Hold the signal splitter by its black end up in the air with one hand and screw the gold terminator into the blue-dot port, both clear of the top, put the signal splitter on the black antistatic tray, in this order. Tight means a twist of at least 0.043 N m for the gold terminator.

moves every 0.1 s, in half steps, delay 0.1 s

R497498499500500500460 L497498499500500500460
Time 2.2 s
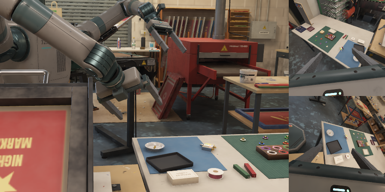C512 R498567507541565564590460483128e398478462 L537529629551567446433491426128e471477745

R491498501496502501460 L497500495493500500460
R482500505488504503460 L496504483484502501460
R471500510477506506460 L492508477472502505478
R462500511470510506460 L488508475463502506500
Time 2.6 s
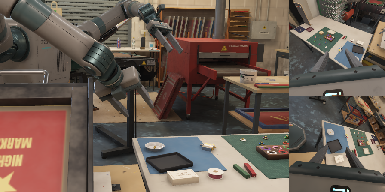C512 R496568508541569560590460484048e397474464 L536530627550563441433485427066e471481746

R451502506468512502473e481422540 L484512484458502506500
R443504502468514500500e473428538 L480514492457500507500
R437506497472514497500e466436532 L475520502457500507500
R436508490475514495500 L470528509461502510500
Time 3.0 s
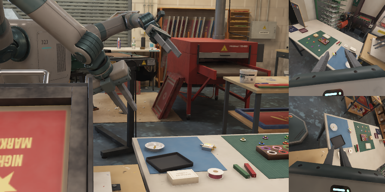C512 R487569509545578544589458484021e392461470 L534533625547549427434465434066e471503754

R434512489478514493500 L471540510466504511500e476720526
R433514487482516491500 L473550506471504510500e473688506
R435514486483516490500 L477558498476504511500e469640501
R437514485486514490500 L481560489481504511500
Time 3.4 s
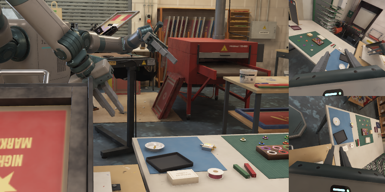C512 R477571507552580530585451481021e385454473 L530541626543538418436449443066e467537756

R444512485489512491500 L483554485485504510500
R455510487492510491500 L487546485490502507500
R470506491493506493500 L491532487493502504500
R483504497 L494516492
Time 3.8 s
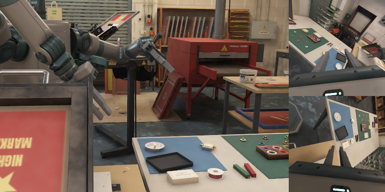C512 R469573505558578522581446479021e380453473 L528549624540534415437442448066e464546756

hold
R496500501
hold
hold
L496498501
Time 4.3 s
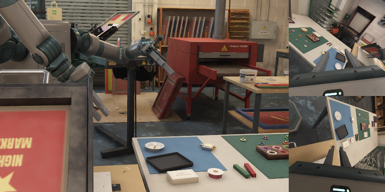C512 R468573505558578521581445480021e380453473 L528550623539533414437442449066e465546756

hold
R496496501
hold
hold
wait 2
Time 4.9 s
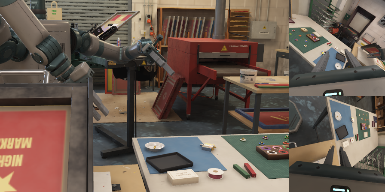C512 R468573505558578521581445480021e379452473 L528550624539533414437442449066e464546756

R475508517508496497500 L502508499498496504500
R451520535517490493500 L508520497494490509500
R424534549527484489500 L512532492491486516500
R409542552532482486500 L514538488490484521500
R406550539531486481500 L517538486491484523500
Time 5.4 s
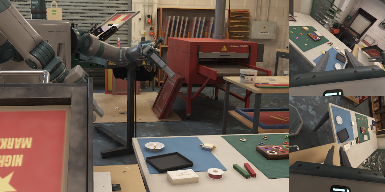C512 R458577511560572534580444479021e365467462 L530555623542533415445435447066e465551754

R408554528530490477500 L520540484495484525500
R418550524530490477500 L523540480498484526500
R428540532533484480500e346690483 L526544475501484531500
R449530542532480483500 L530548470501484533500
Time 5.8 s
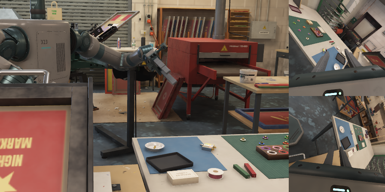C512 R445585515566558548574438474021e337499454 L533561620544537418459427445066e469559748

R471520546531480481500 L535550466503482537500
R491514547529484483500 L536550464504484538500
R505508540526488485500 L536550461507484539500
R515508533521490488500 L532548459507484539500
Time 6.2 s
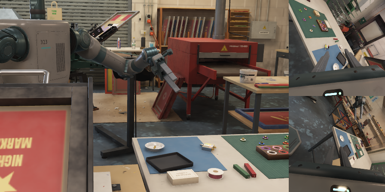C512 R441589523565541564570436470021e325526455 L539569614543547423480422441066e479568737

R525506529517492493500e486656529 L532548459507482539500e560544411
R537506530515492497500e515638522 L532548459507482539500e558538408
R550506534513492501500 L534548458510482539500e558532408
R562506538511490505500 L536548456510484539500
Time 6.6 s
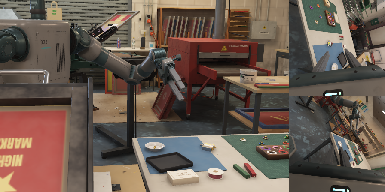C512 R447590528563531571570437467021e325550459 L546579606537561430507423436066e489575722

R568508541508490509500 L535546455510484539500
R574508542505490511500 L533546456510482539500
R578510544505492514500 L530546455510482539500
R584512545504492517500 L530544455510482539500
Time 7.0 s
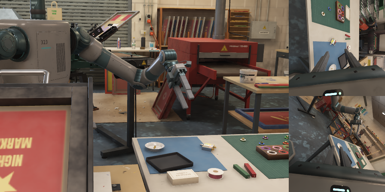C512 R458592534557531576574441468021e340565460 L551586599529572436528430434066e497577707

R586512545503494519500 L530544455510482539500
R589514546500496522500 L531544457510482539500
R590516548500496524500 L530544455509482538500
R591520549500498524500 L530544455509482538500
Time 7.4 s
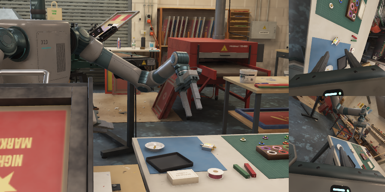C512 R473594541551535579582451470021e361574462 L556594591517580443550443434066e504576692

R591526549499498527500 L527542455509480538500
R591532549499500527500 L529542457509480538500
R589536549499500530500 L526540456509480538500
R586540548497500531500 L525540459510482537500
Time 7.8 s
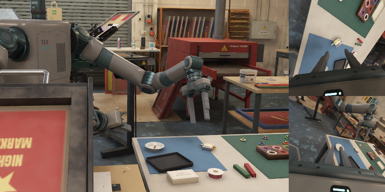C512 R488599549543542580589465471021e383579466 L562602583504586448568460438066e509575677

R582542546495500532500 L524538457510482537500
R576544545494500531500 L521538459509482535500
R569544545496502529500 L517536462508482533500
R559542545496502529500 L510532469509482530500
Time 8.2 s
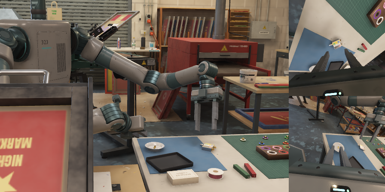C512 R502607557534551579594481472021e402580473 L566609576489588453580480444066e512570662

R545538542496502527500 L505530475509484528500
R530532538497500524500 L499524481508488523500
R517526532498500518500 L497520488505492518500
R510516522499500513500 L497512492503494512500
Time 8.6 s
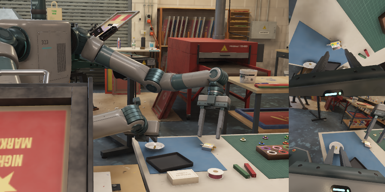C512 R510614564526556579596496472021e414580480 L567614572479587456587496451066e514566652

R503510512
hold
hold
hold
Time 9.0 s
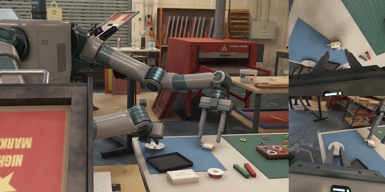C512 R511616566523558578596500472021e416580481 L567615571476587456588500452066e514565650

hold
hold
L497496502
hold
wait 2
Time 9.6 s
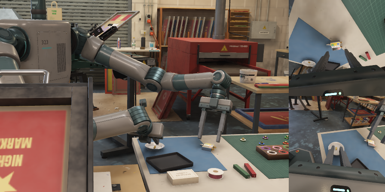C512 R511616566523558578596500472021e416580481 L567615571476587456588500452066e514565650

R501506509500500500492 L491508494500500500492
R502516518 L488520486
R503524522498500501500 L485528481
R503524522 L486530483500502500500
R502522521 L487526485
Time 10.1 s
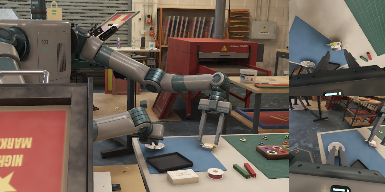C512 R512619569523558578596500472013e418582483 L566619568476587456588500452058e513567648

R501520516 L489522488
R501516512 L492516491
R500510507 L493512493
hold
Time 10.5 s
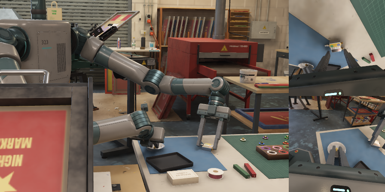C512 R513622571523558578596500472013e418583485 L564623567476587457588500452058e512568646

hold
hold
hold
hold
R498498501500500500487 L497498502500500500460
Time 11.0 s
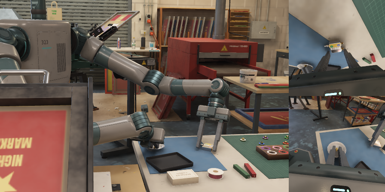C512 R513622571523558578596500472013e418583485 L564623566476587457588500452058e512569646

L497498502500500500460
L497498502500500500460
hold
hold
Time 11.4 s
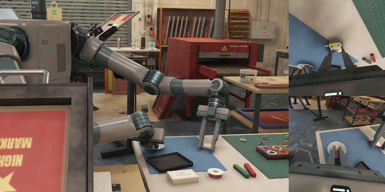C512 R513622571523558578596500472005e418583485 L564623566476587457588500452040e512569646

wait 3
R498496501 L498494501499500498500
R497480499496500498500 L498476501498504494500
R497456495492502496500 L498454504495512489500
R502426489483502492500 L494428506494526480500
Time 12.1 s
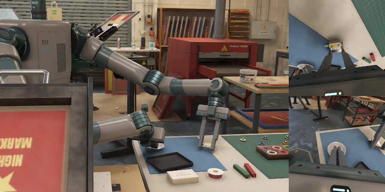C512 R513620571524559577596499471005e418582484 L564621566477587456586498450040e512569648

R509406484475502488500 L491416508490538471500
R528404481466502485500 L485424506486548461500
R548416477462502483500 L480444506485554457500
R567434474458502480500 L475466505483558454500
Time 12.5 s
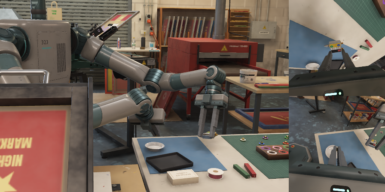C512 R517605568530569565595486471005e424570480 L563609567484588455569477431040e513568655

R576444473455504480500 L472478505483560454500
R579452471454504478500 L469488504482562452500
R581452470454504478500 L468490502484562451500
R581454470455504477500 L466492504484562451500
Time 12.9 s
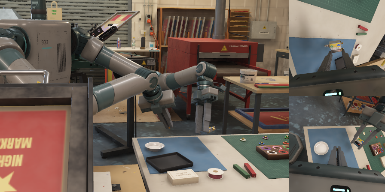C512 R530597563539580546592468476005e435557482 L558606568492587451532455416040e511572664

R580454472455504477500 L468494502484560451500
R576458473457504479500 L469496504483560454500
R570464479459504479500 L469496501483558454500
R563474489463504481500 L471496503485554457500
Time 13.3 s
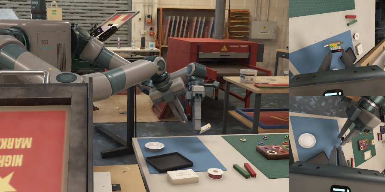C512 R543590558550583524587453484005e445547488 L553606568498583444488444418040e508576673

R553486500467504484500 L472496502486548461500
R542500512474504486500 L477496501489538469500
R533512524479502490500 L484496501493528478500
R521516524486502493500 L490496500495516486500
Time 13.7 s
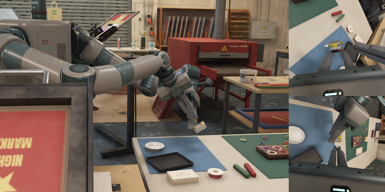C512 R552590560557582508582444492005e451544495 L550606569500579439456445429040e506578678

R513512520 L494496499498508494500
R506508513495500496500
hold
R497500502499500498500
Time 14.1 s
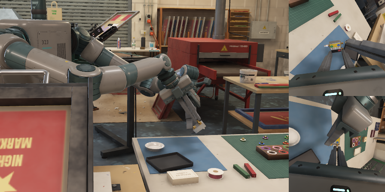C512 R554592562559581506581442493005e454544499 L550605569499579438454445430040e506578679

hold
L497498499
R497496499
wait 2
R496496498 L496498498
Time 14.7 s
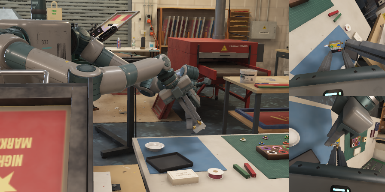C512 R554592562559581506581442493005e454544499 L549606569499579438454445430040e506578679

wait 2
R498498501
R499500506502500499500
R500502507
hold
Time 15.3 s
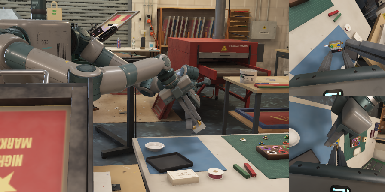C512 R554592563559581506581442493005e454545499 L549606569499579438454445430040e506578679

hold
hold
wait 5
R496500498503498501500
hold
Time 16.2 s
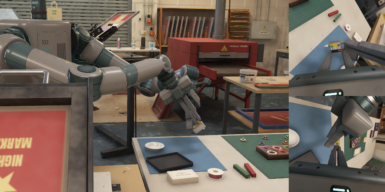C512 R554592563559581506581442493005e454545499 L549606569499579438454445430040e506578679

R497500499503498501500
R498500501
R499500503
R499500503
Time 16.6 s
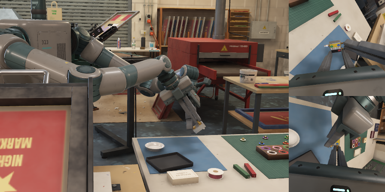C512 R554593563558581508581442493005e454545499 L549606569499579438454445430040e506578679

R498500504
R497500502501500502500
R498500501508508512500
R498498501516518523500
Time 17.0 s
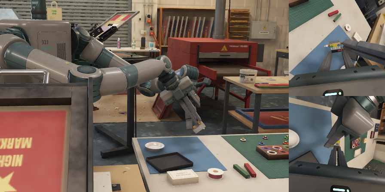C512 R554593564557582508582443492005e454545500 L549606569500579438454445430040e506578679

R500498500521524531500
R500498500522528533500
R499496498522528533500
R497496499522528533500
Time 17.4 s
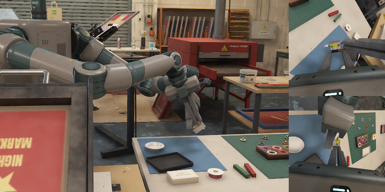C512 R555593564540591512589465470005e458543506 L549606569500579438454445430040e506578679

R497496499524528535500
R497498499524528535500
R499498498522528536500
R499498498522528536500
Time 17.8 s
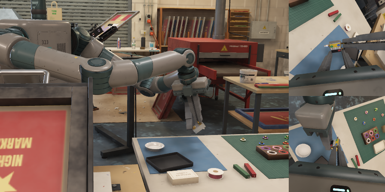C512 R555593564525595519588486455005e462540513 L549606569500579438454445430040e506578679

R499498498522528536500
R499498498522530533500
R497498499520528533500
R497498499519526531500
